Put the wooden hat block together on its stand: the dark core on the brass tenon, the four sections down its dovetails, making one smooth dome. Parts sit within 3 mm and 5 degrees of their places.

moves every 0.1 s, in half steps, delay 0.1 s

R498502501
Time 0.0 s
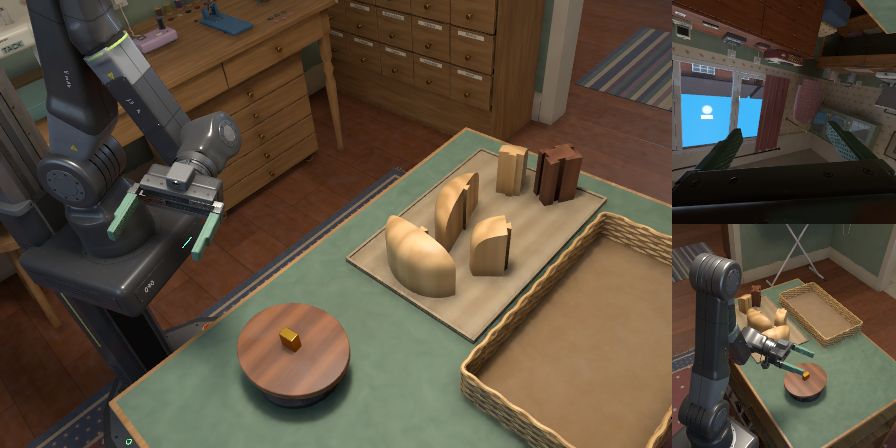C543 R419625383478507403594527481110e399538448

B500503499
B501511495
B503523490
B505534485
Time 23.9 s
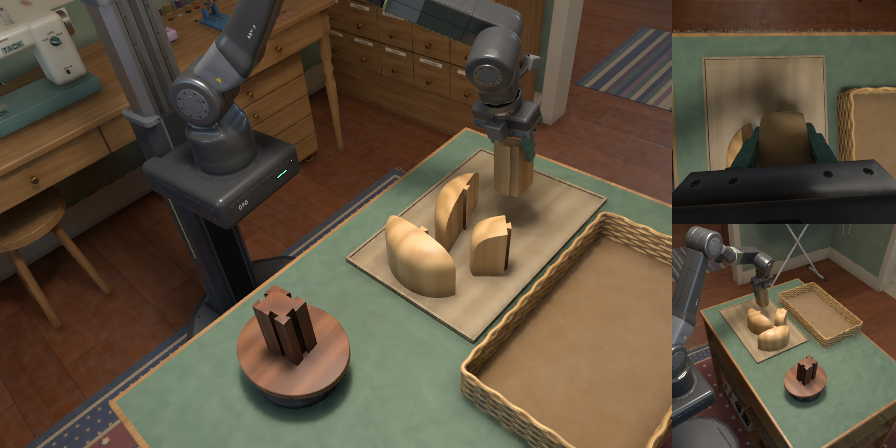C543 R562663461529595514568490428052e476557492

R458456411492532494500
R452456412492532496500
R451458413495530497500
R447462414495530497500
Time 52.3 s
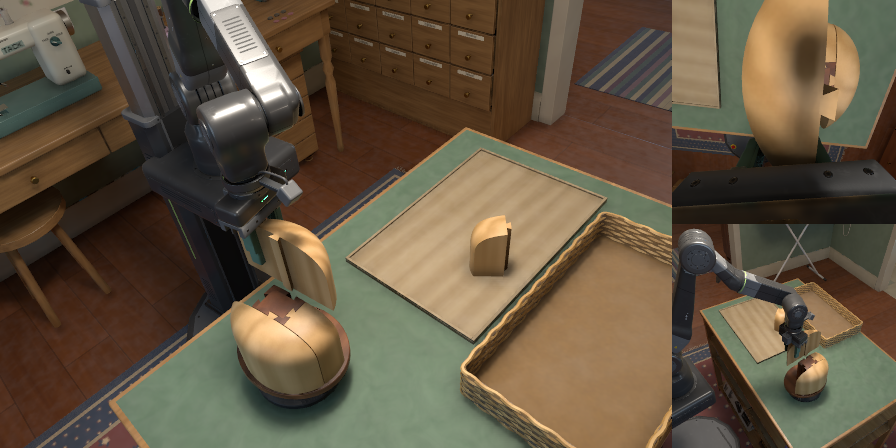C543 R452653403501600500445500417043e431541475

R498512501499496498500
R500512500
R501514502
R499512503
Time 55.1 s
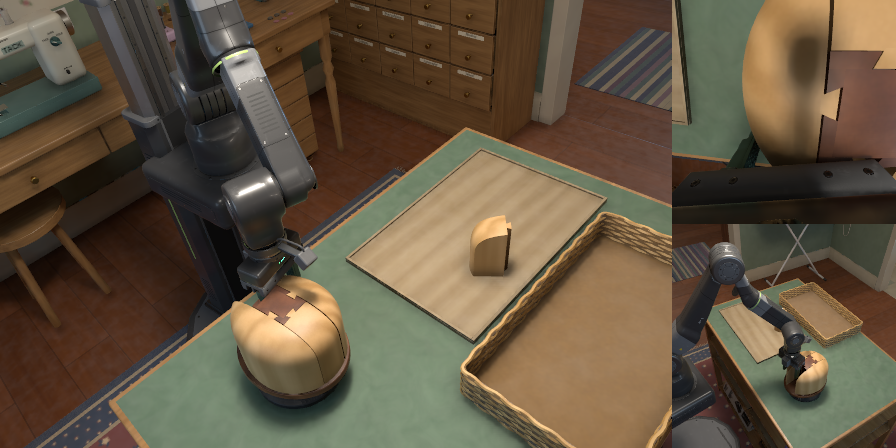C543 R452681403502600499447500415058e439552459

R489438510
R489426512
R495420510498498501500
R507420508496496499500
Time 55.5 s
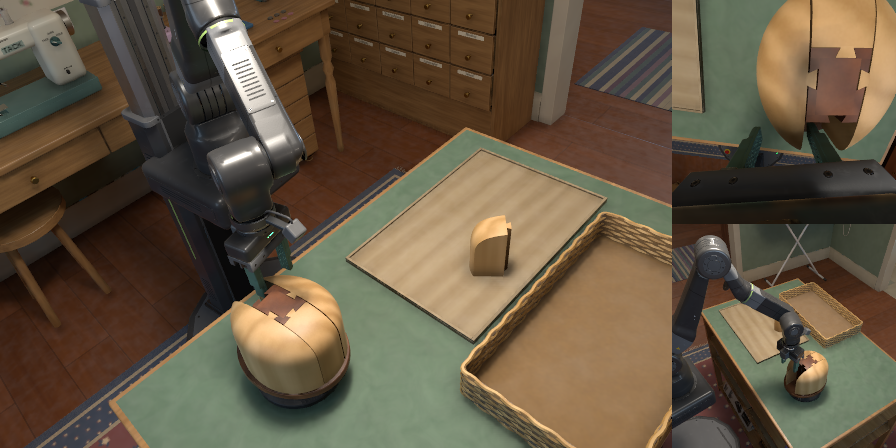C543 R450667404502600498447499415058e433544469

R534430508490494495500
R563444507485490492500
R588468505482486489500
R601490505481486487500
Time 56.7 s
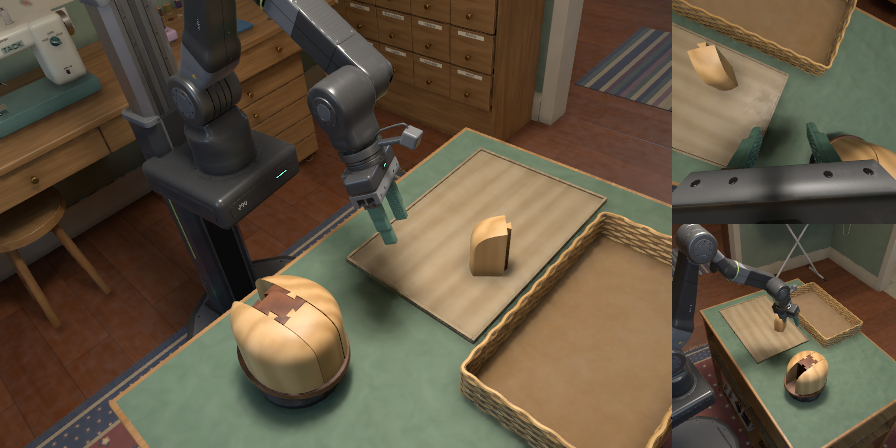C543 R509658415530593480471488405058e448544483

R592514550508486491500
R589516555508486493500
R586518558508486493500
R580520558508486493500
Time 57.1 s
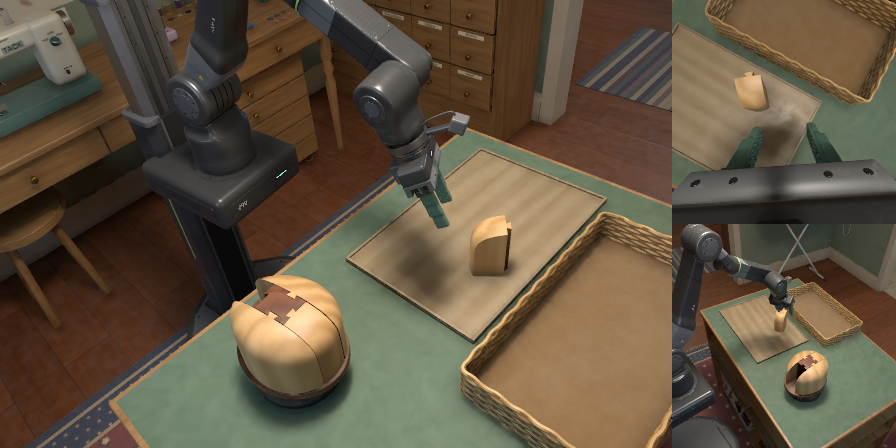C543 R529661427537592488481495402058e458548484

R568528547507488496500
R555536534505492496520
R540540519503496497500
R521534508
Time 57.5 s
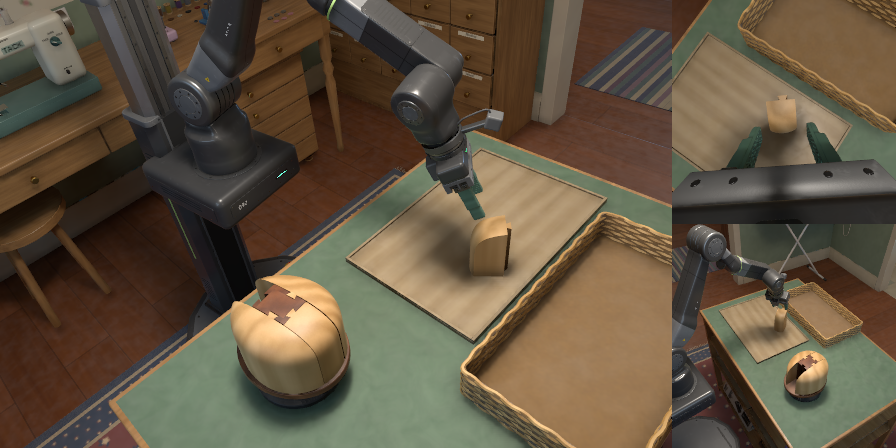C543 R543670434540592494487499401058e467553484

R507518502
R500506500
hold
hold
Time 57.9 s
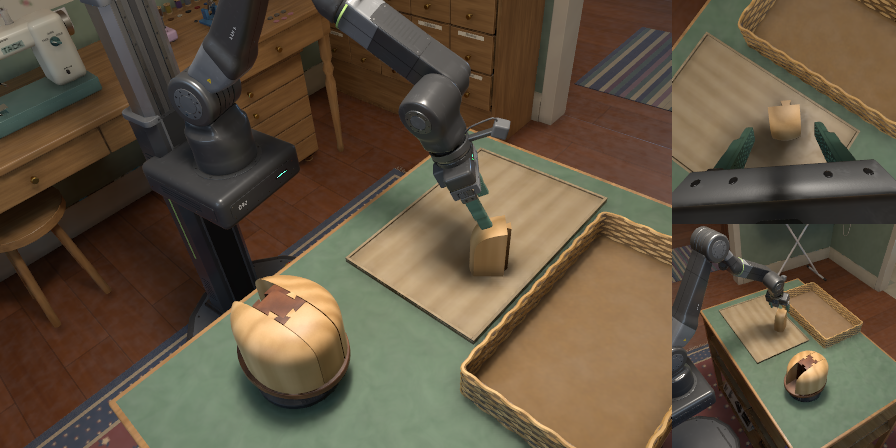C543 R543671434540591494487499401078e469555483

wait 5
R496500499
hold
hold
hold
R508516499502500499500
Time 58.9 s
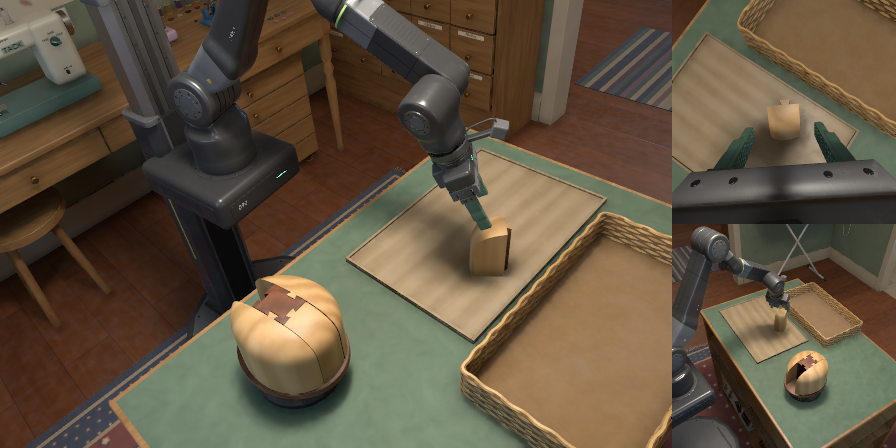C543 R543671434540591494487499401078e469555483

R516532499
R518540498
R516538499499500498500
R513532500
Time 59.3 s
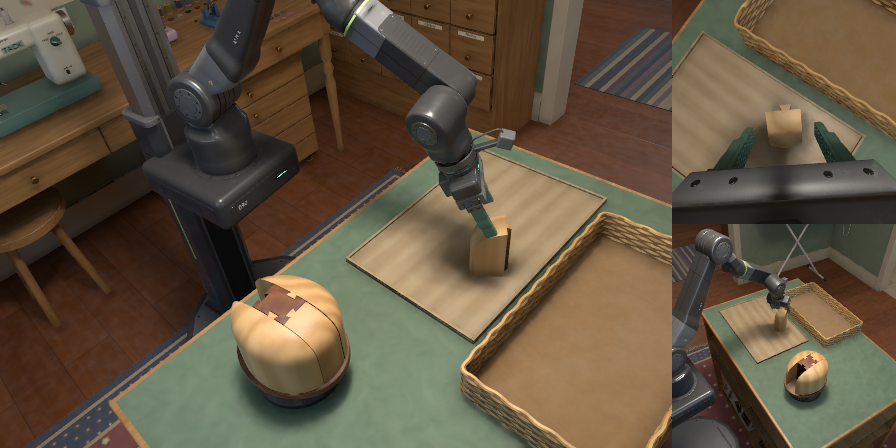C543 R547678434540591495487500401078e474560481

R508524499
R504514501
hold
hold
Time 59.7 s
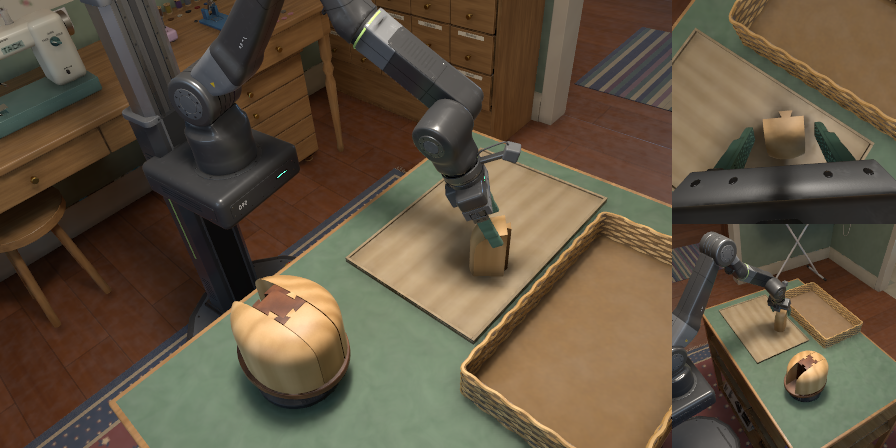C543 R549682434541591495487500401078e476562480

hold
R498500501500500500460
R498500501500500500460
R498500501500500500460
R498500501500500500460
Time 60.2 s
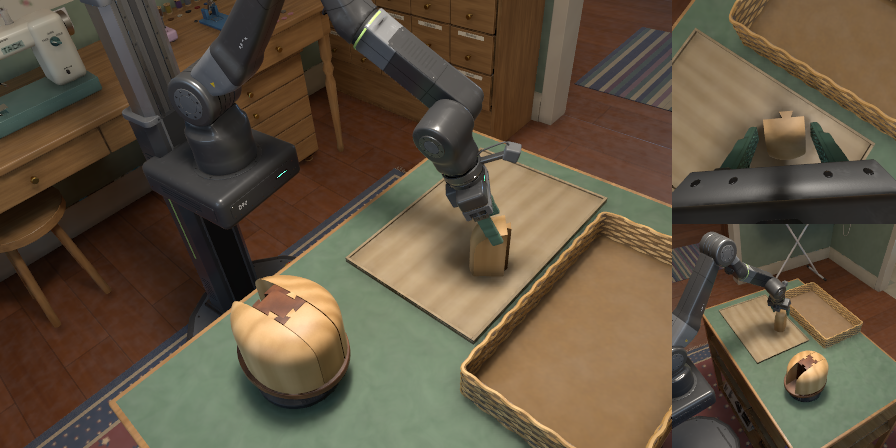C543 R549682434541591495487500401052e476562480

R498500501500500500460
R498500501500500500490
R498490501500500500490
R498470501500500500490
R489448493497502499500
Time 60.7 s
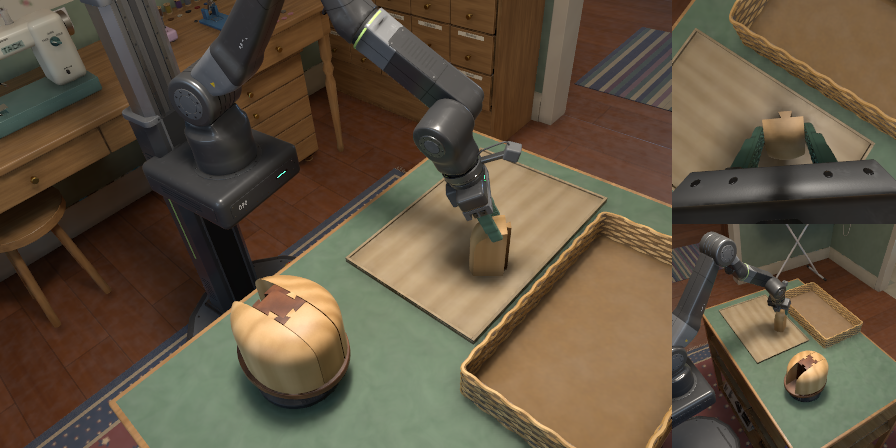C543 R549680434540591495487501401052e475561480

R476432478497504499500
R458428463498506501500
R443434449494510502500
R431440445492512502500
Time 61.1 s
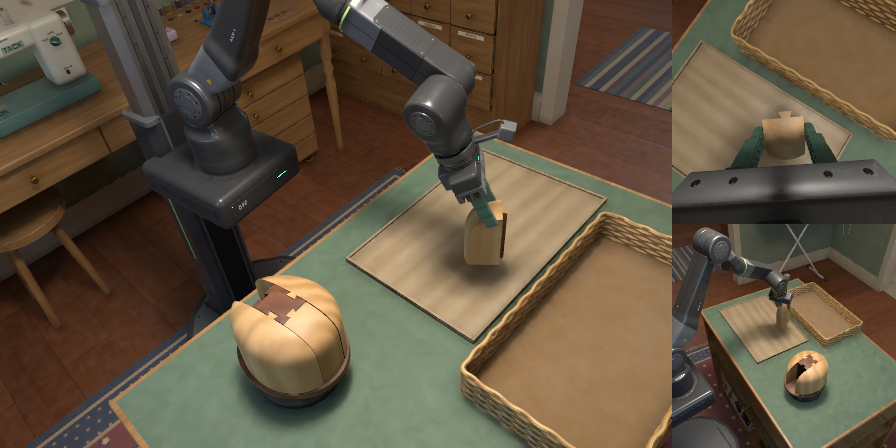C543 R540664426540591491482498402052e465553482

R427442444494512502500
R425442445494512502500
R422444448492512502500
R421446452494514502500
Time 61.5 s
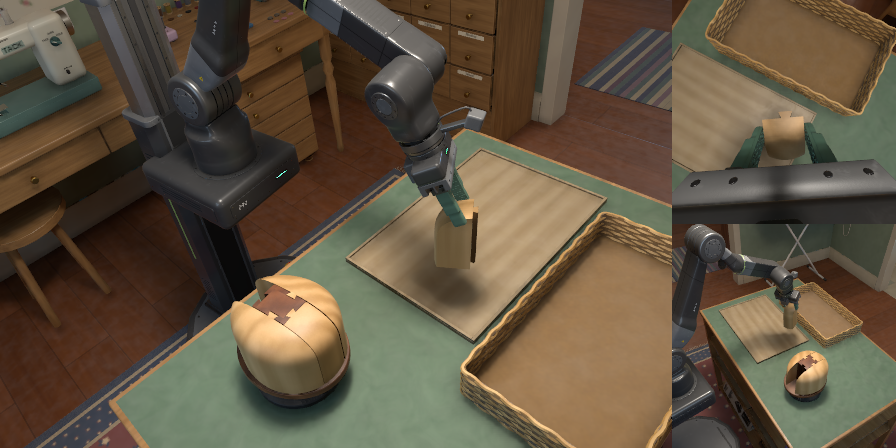C543 R526653415537591484475493404052e452546482

R418446455495514504500
R414450456495512504500
R412452457497512503500
R407458461499514503500
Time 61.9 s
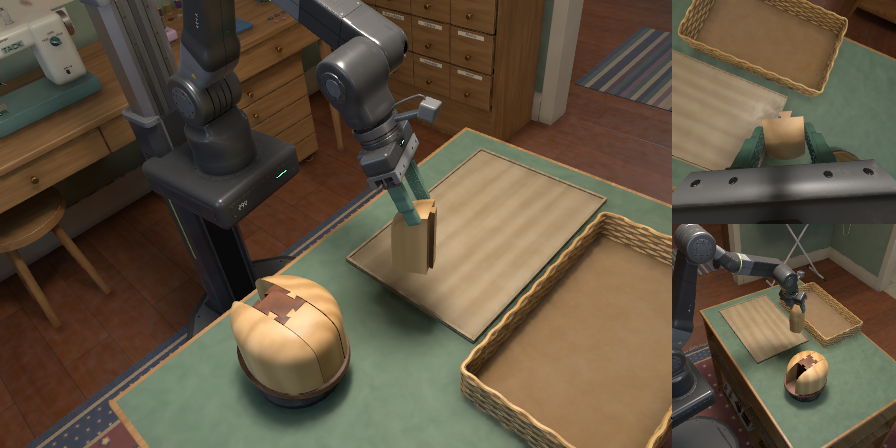C543 R507641405534591477465489407052e441540484

R405464466500514500500
R403468468500514500500
R400472472502514499500
R398480477504512499500
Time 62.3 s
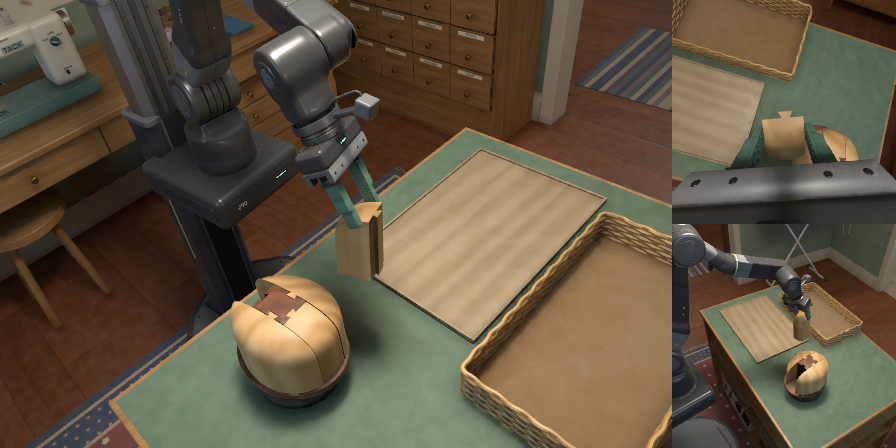C543 R486633397531592474456490411052e430537487

R396488484504512499500
R395492488505514496500
R394494492506514494500
R398498496504512494500
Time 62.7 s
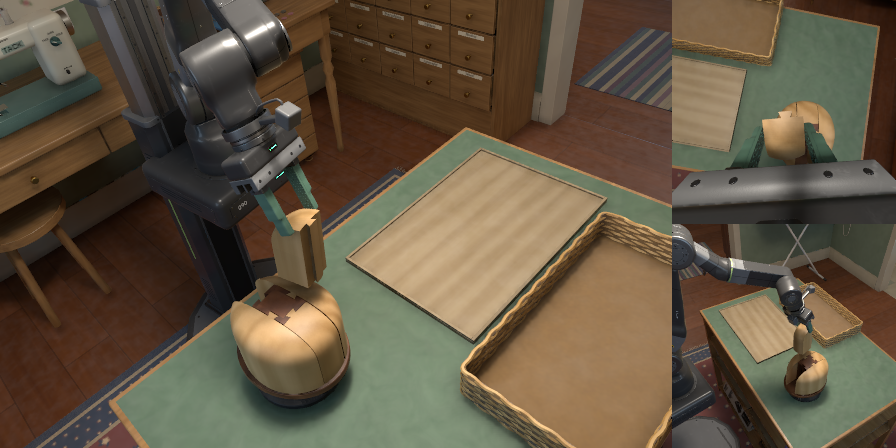C543 R463630393531592475447495416052e421535489

R406506501505512496500
R427516503505510496500
R459526503501506497500
R482526504
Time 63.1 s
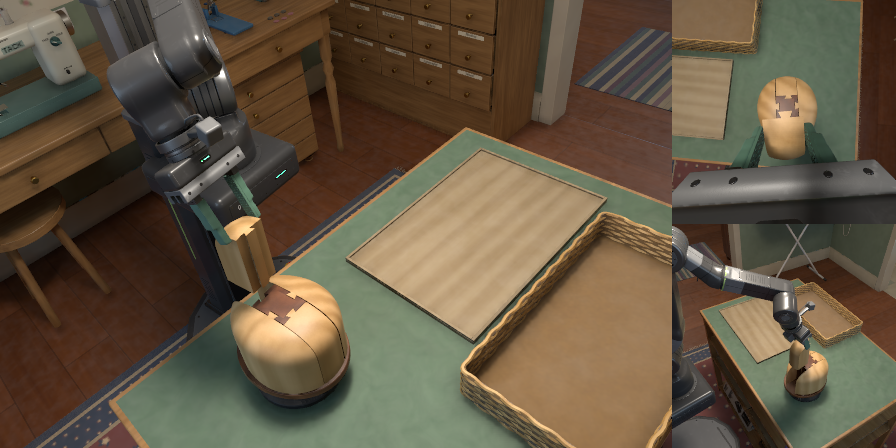C543 R444632393533591475440500420052e417534489

hold
hold
R501500502
hold
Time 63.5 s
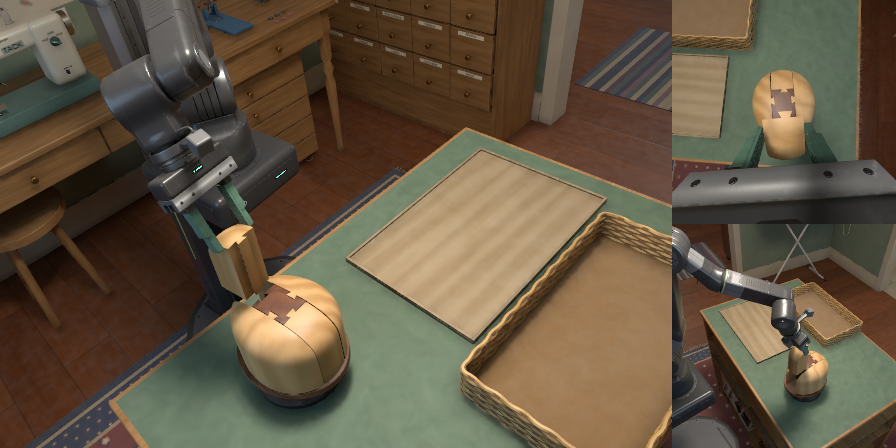C543 R443635393533591475440500420052e417535488

hold
hold
R501502504
hold
R501500504
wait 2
R501506504501502497500
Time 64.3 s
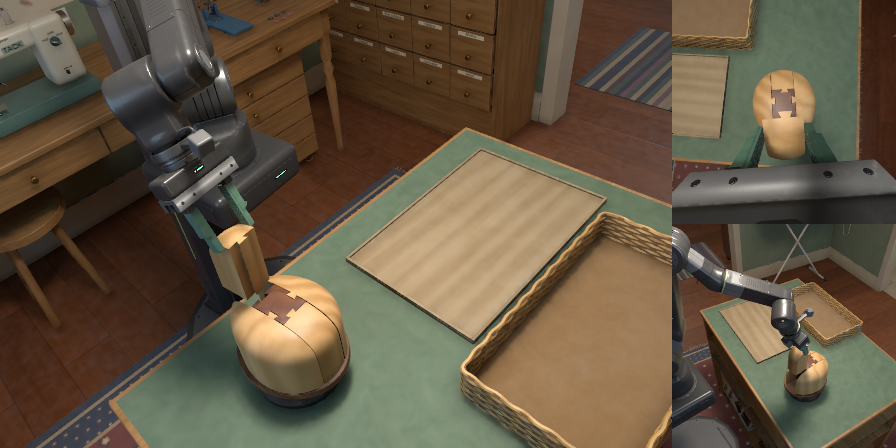C543 R444635394533591475440500420052e417535488

R501514504
R499516503501502497500
R499516503
R499516503
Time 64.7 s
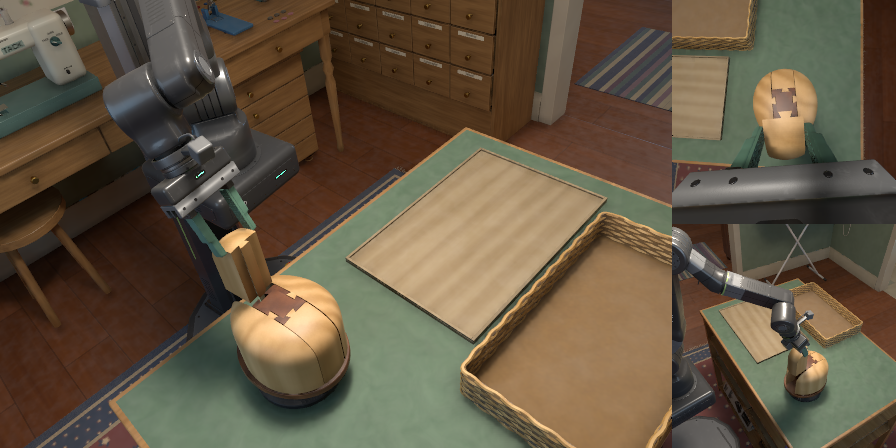C543 R444638394534591475438502421052e417535486

R501514502
hold
hold
R499500504
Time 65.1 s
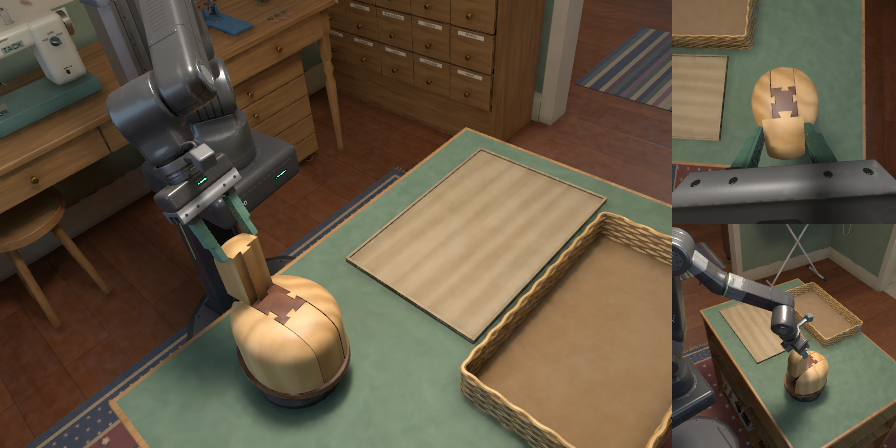C543 R444640394534591475438502421052e418535485

hold
hold
hold
R501510502
R503524501
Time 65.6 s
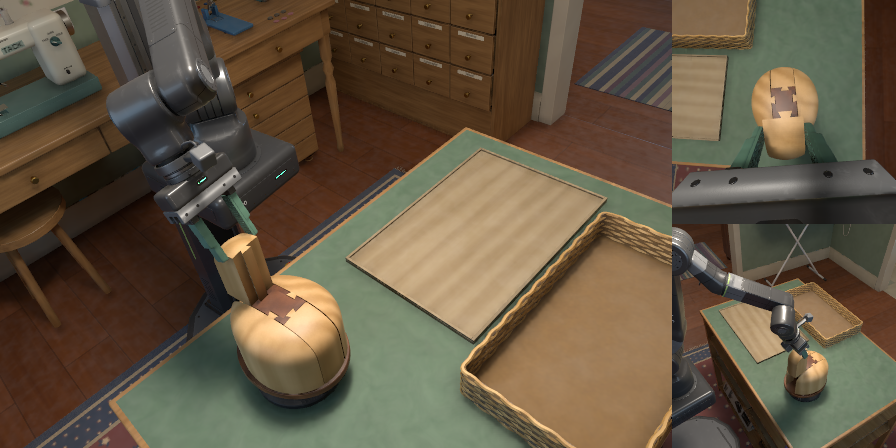C543 R444640394534591475439501421052e418535485

R501540502
R501552502
R501560502
R499564504
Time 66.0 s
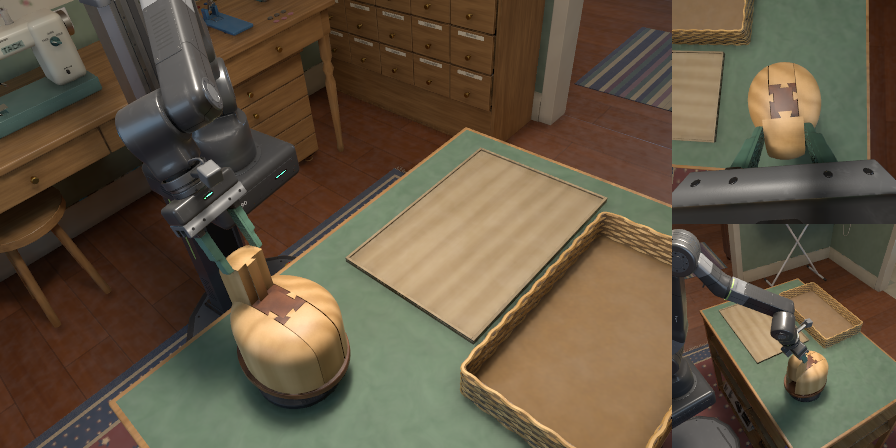C543 R444651393534591475438502421052e420538478

R499560504
R499552504
R499540503
R499526503501500502515
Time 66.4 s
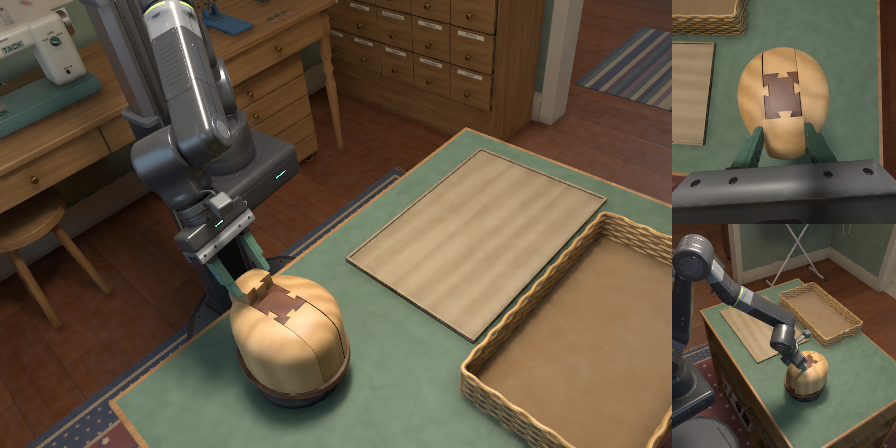C543 R444662393534591475438501421052e422541471

R499512504
hold
hold
hold
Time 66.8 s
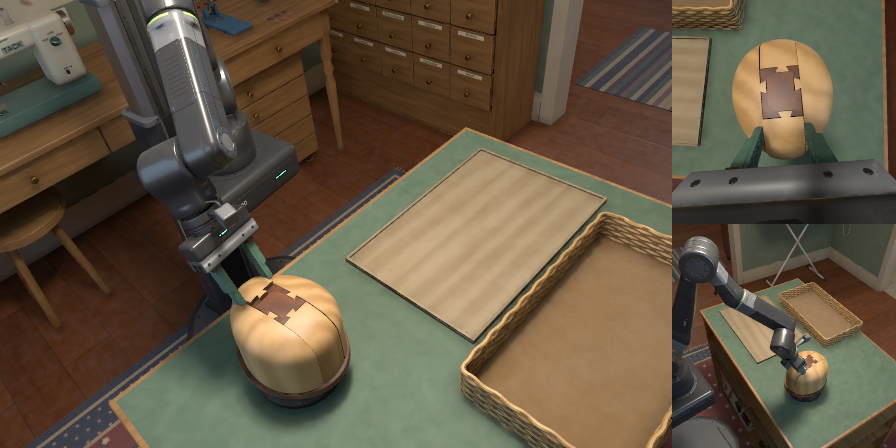C543 R444665394533591475438501421067e422542470

hold
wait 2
R501484502
R499466503
R497448509499500503500
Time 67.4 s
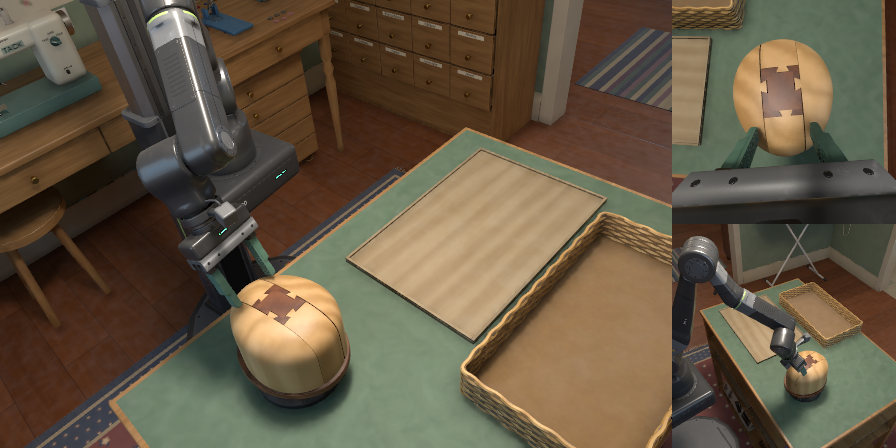C543 R444662394533591475438501421067e421540473

R493436517496500508540
R490432527492502515540
R485434537488506521540
R483442539488506521540
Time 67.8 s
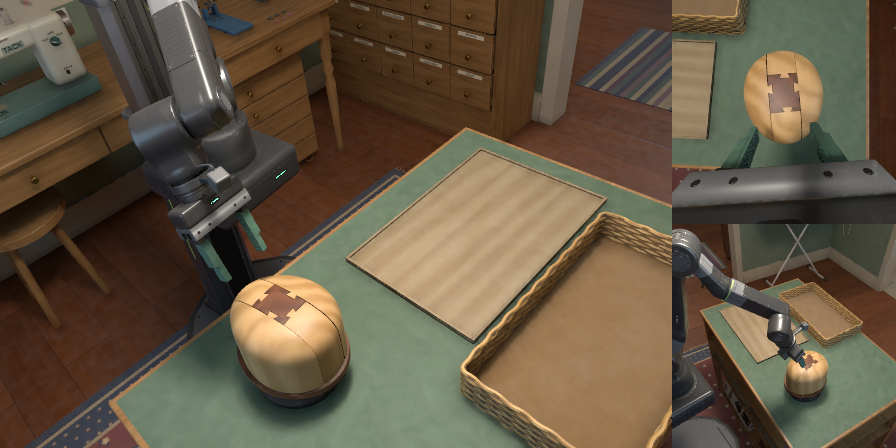C543 R442648398525592471438493422079e419534489

R486452534490504520520
R489468525492502515500
R493480517495502510500
R496490508
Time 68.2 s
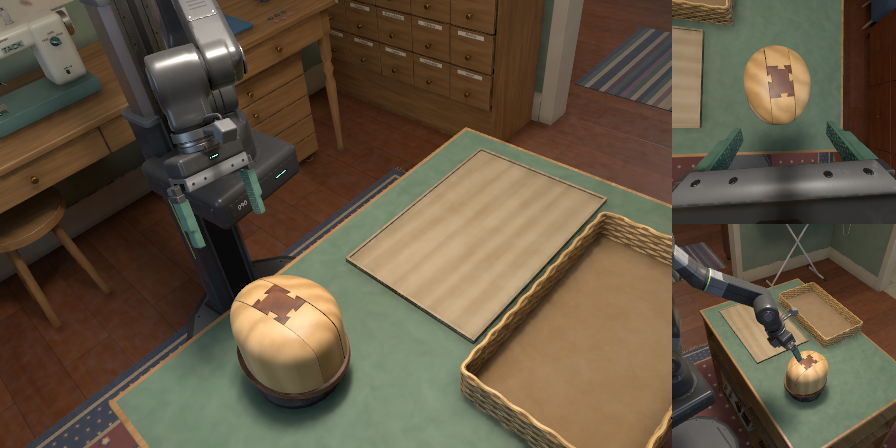C543 R439638404512592464437479425110e416532500

hold
hold
hold
hold
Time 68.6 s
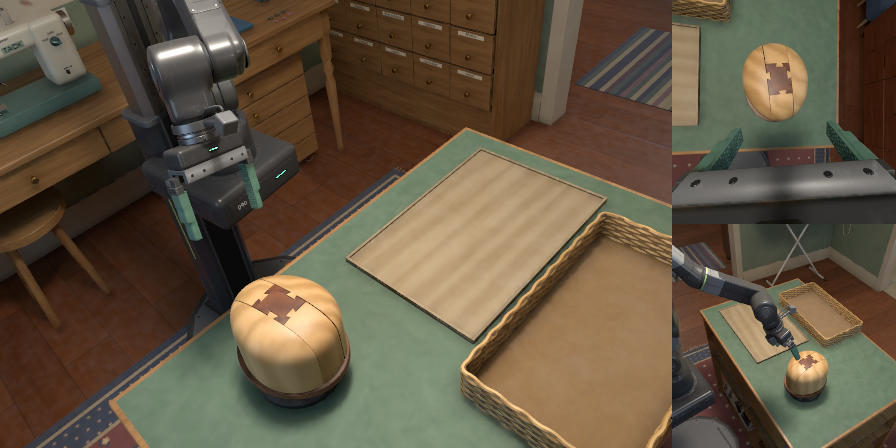C543 R439637405511592463437478425110e416532501

hold
hold
hold
hold
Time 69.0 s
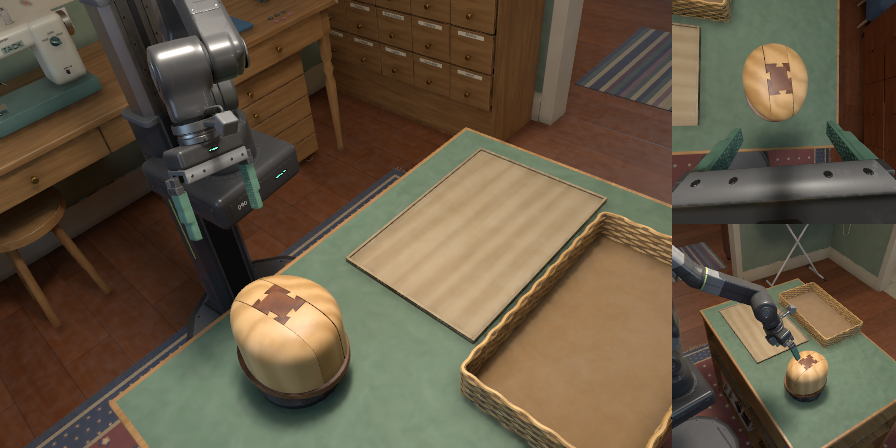C543 R439637405511592463437478425110e416532501

hold
hold
hold
hold
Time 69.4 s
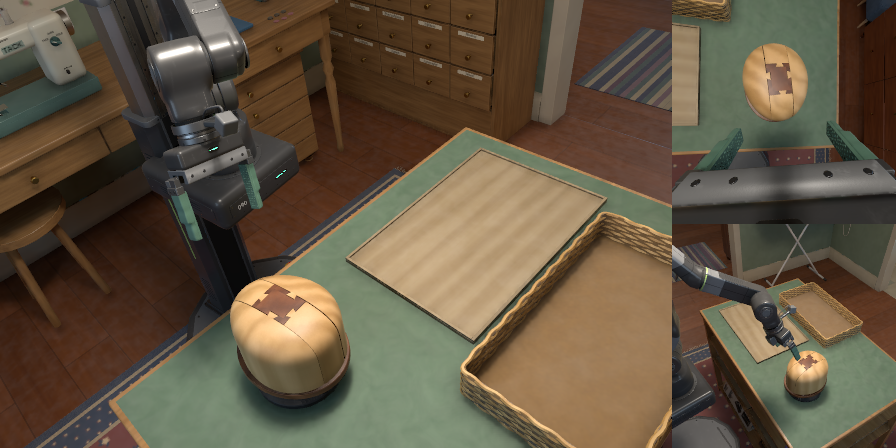C543 R439637405511592463437478425110e416532501

done
